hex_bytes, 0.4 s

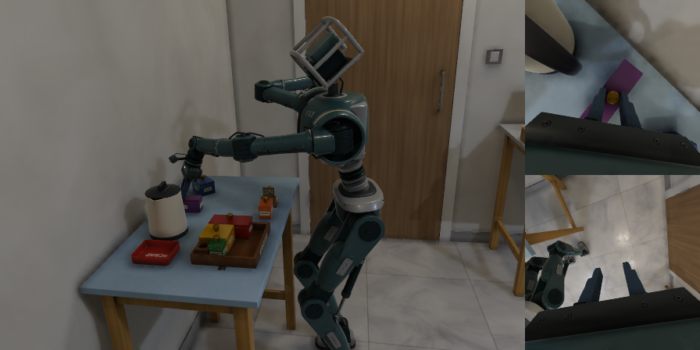R 243 555 2148, 0 100 0, 28 0 96, 37. L -361 667 1571, -39 91 -12, -31 -1 95, 25. Base. Camera 745, -2 36 93, 100 6 0

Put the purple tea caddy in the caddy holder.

800800800800800800A8B80B8017E6800800800FF4800800800
